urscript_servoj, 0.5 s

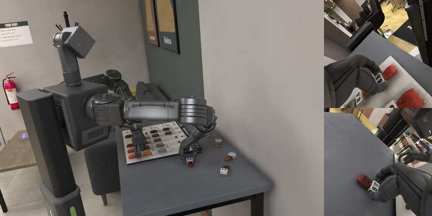R joints 91 63 -117 98 123 -78 -117, 381 -291 6, 0 0 -100, -78 63 0, 26, tips 13 18 105, 20 57 105, 5 57 105, -9 34 56, -18 33 50. L joints 93 13 -120 120 93 -27 -25, 256 -74 12, 0 0 -100, 53 85 0, 22, tips 14 -19 104, 19 -53 104, 5 -53 103, -8 -36 47, -18 -35 42. Torso joints 735. Base. Camera -353 -1023 602, 61 73 -31, 74 -67 -11
servoj([1.5877, 1.0912, -2.0430, 1.7046, 2.1479, -1.3594, -2.0483]) # right
rq_move(172) # right
set_thumb([0.013, 0.018, 0.105]) # right
set_index([0.020, 0.057, 0.105]) # right
set_middle([0.005, 0.057, 0.105]) # right
set_ring([-0.009, 0.034, 0.056]) # right
set_little([-0.018, 0.033, 0.050]) # right
servoj([1.6308, 0.2261, -2.0991, 2.0954, 1.6299, -0.4787, -0.4304]) # left
rq_move(186) # left
set_thumb([0.014, -0.019, 0.104]) # left
set_index([0.019, -0.053, 0.104]) # left
set_middle([0.005, -0.053, 0.103]) # left
set_ring([-0.008, -0.036, 0.047]) # left
set_little([-0.018, -0.035, 0.042]) # left
set_torso([0.735])
set_base([0.000, 0.000, 0.0000])

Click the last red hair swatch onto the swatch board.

servoj([1.7244, 1.1154, -2.0943, 1.7577, 2.1936, -1.4102, -2.0097]) # right
rq_move(232) # right
set_thumb([0.016, 0.050, 0.093]) # right
set_index([0.018, 0.041, 0.100]) # right
set_middle([0.004, 0.042, 0.099]) # right
set_ring([-0.009, 0.034, 0.051]) # right
set_little([-0.017, 0.033, 0.046]) # right
servoj([1.6499, 0.2355, -2.0912, 2.1103, 1.6543, -0.4871, -0.4378]) # left
rq_move(234) # left
set_thumb([0.016, -0.051, 0.092]) # left
set_index([0.017, -0.039, 0.100]) # left
set_middle([0.005, -0.041, 0.099]) # left
set_ring([-0.009, -0.036, 0.047]) # left
set_torso([0.731])
set_base([0.000, 0.000, 0.0001])
